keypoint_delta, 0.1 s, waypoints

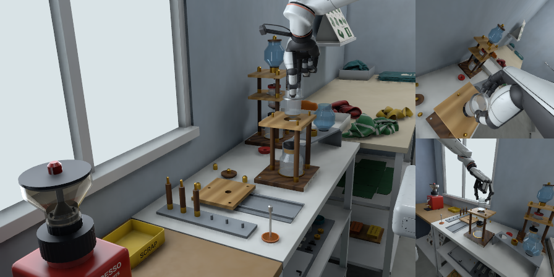R 277 268 1311, 0 100 0, 24 0 97, 48, tips 22 31 177, 34 100 178, 9 100 178, -14 61 79, -31 59 72. Base. Camera 593, -1 31 95, 100 5 0

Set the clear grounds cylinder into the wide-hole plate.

R500504500504499514496499485t501516497i499492498m500492498r500500500l501500500 B500500500
